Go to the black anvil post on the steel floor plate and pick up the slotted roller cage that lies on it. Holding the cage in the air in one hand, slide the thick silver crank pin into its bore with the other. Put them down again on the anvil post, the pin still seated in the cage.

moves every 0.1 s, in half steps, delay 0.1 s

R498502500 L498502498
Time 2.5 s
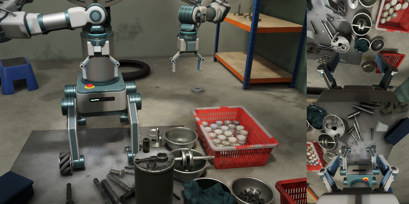C524 R454586494500600500402500480096e374540488 L535590523500600499598500519096e574538592

R502508500498496498500 L494506494500492504500
R506516502496490494500 L485514487500478510500
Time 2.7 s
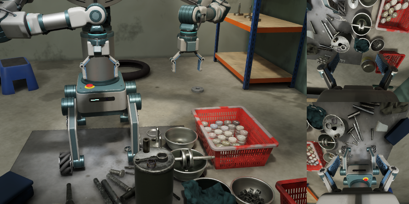C524 R454586494500600500402500480096e374540488 L535590523500600499598500520096e574538592

R510528504492484488500 L477526475499458516500
R514538503487478485500 L469534465497442524500
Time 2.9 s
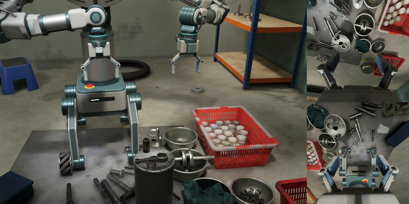C524 R455588494503600498403502475096e374541488 L533592521495600499595505530096e573540591

R520546505485472483500 L462540460497434528500
R524552505483466479500 L460544458497430530500
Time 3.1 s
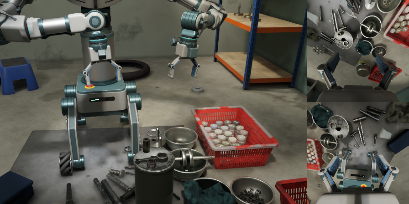C524 R457592495509599493406507466096e372543489 L530596517486599496584514552096e570545591

R526556505483464477500 L462542456497428530500
R526556505481464475496 L464544457497428530495
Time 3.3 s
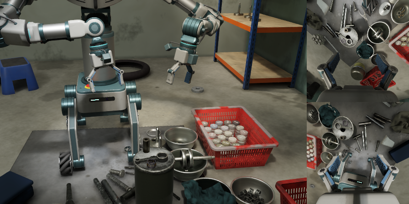C524 R460598495518598489412511453096e370545491 L526600512476597491566523572096e567551591

R526556507481464475500 L464544457497430530500
R526558507481464477486 L464544457497430530486
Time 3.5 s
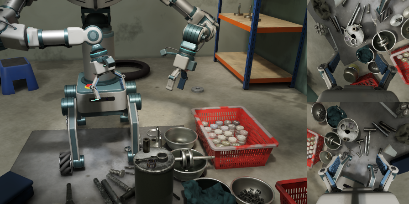C524 R463604496529595485421515441093e368548493 L522605508469593483541530586091e562557592

R526558505481464477500 L466544457497428530500
R526556505481462475486 L468546455495428530487
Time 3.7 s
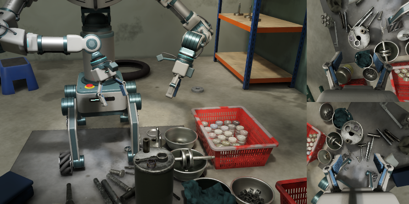C524 R466610497539591484431517430081e366551495 L518610503464589473513533593081e557563594

R524556507481462475500 L468548457495428528500
R524558507481464477487 L470548457497428528487
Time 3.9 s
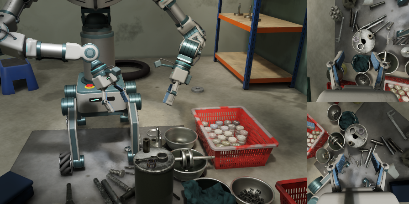C524 R469616498549586484443517419071e365553497 L515615498463585462484534593071e550570596

R526558505481464477500 L472548459497428530500
R526556505483464475487 L474550459497428530487
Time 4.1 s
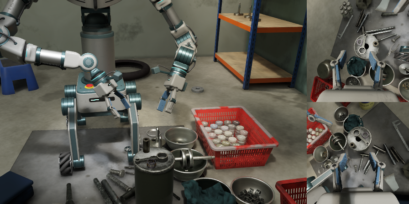C524 R472622499558580485456516411061e364556499 L511620494465580452456531584060e540577598

R524556505483464475500 L476552461497428528500
R526558505481464477495 L478554461497428528493
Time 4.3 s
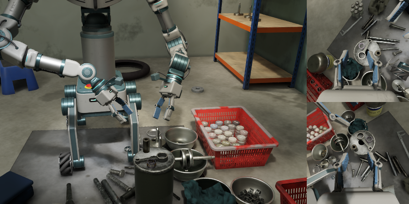C524 R475628499567573489470513405050e364558500 L509625489470576443432525569050e529583600

R526552505483466479500 L480554463497428528500
R522546503485470481500 L485556467497428528500
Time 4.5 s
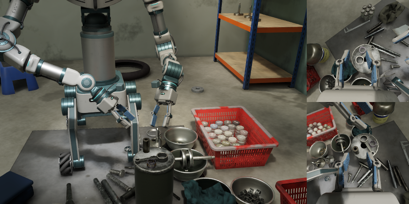C524 R478634500574567493484508402048e366560502 L506631485477573435414516549046e515588600

R516538501487476483500 L491550472497438522500
R510530502492482488500 L495540480499452516500e393502474
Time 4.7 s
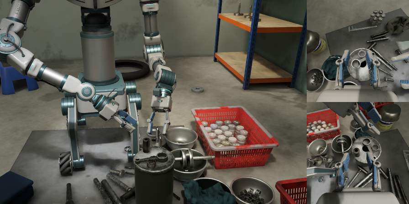C524 R481638500579561498495503400048e370561502 L505637482487570430403506525046e500590598

R506518500494490494500 L498526490498470510500e421498477
R504508498498496498500
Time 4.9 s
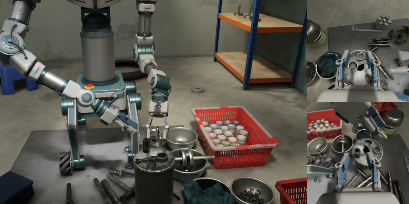C524 R482641501582558501501501400048e372563503 L504640480493570429400500510046e488591596

L500504500500496500500
hold
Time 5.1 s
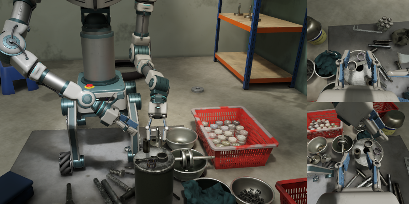C524 R482641501582557502502500400048e373563503 L504641480495569428400500507046e484590595

hold
L500502498
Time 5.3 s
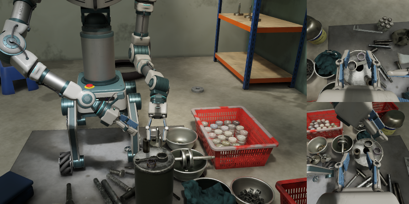C524 R482641501582557502502500400048e374563503 L504641480495569428400500507046e483590594

hold
R498504498
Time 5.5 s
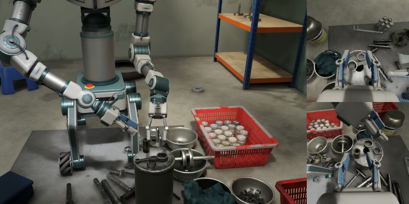C524 R482641501582558502502500400048e374563503 L504641480495569428400500507046e483590594

hold
hold
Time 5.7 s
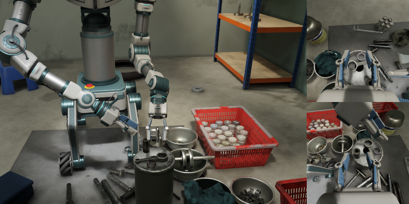C524 R482641500582558502502500400048e374563503 L504641480495569428400500507046e483590594

R502506500
R514520503
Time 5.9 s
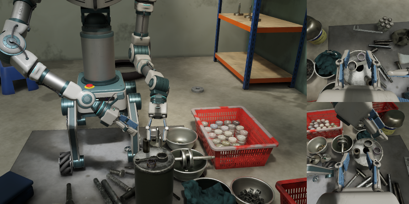C524 R482641500582558502502500400048e374563503 L504641480495569428400500507046e483590594

R526536507
R540546506
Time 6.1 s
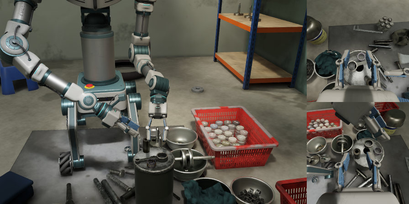C524 R484644501582558502502500400048e375564503 L504641480495569428400500507046e483590594

R544548506
R536536504
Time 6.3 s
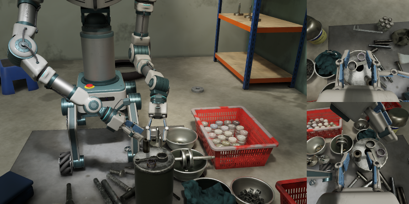C524 R489649502582557502502501400048e382566506 L504641480495569428400500507046e483590594

R522522501
hold
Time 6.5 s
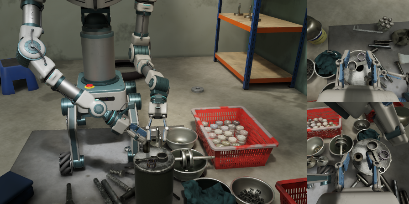C524 R492652502582557502502500400048e388568508 L504641480495569428400500507046e483590594

R502504500
R500502500498500498460
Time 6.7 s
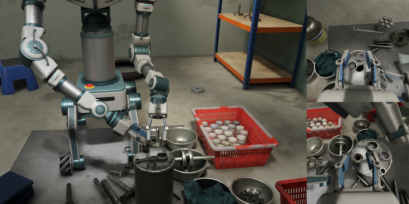C524 R493653502582558502502500400048e390569509 L504641480495569428400500507046e483590594

R500502500498500498460
R498502500500500500460
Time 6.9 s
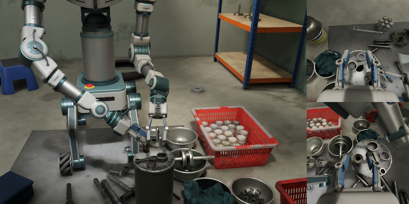C524 R493653502582557502502499400045e390569509 L504641480495569428400500507046e483590594

R498502500502500500461
hold
